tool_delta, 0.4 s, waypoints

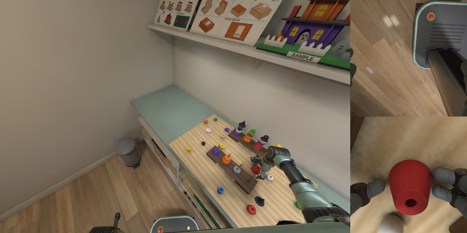R 533 798 289, 1 100 0, 28 0 96, 54, tips 0 -36 136, 12 35 137, -12 35 137. L -253 809 -20, 0 100 0, 100 0 4, 126, tips 0 75 145, 12 -74 147, -12 -74 147. Base. Camera 1615, 0 71 70, 100 0 0

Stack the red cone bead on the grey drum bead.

R500502504499500500502t500499499i500501499m500501499 L501501500500500500500 B500500500
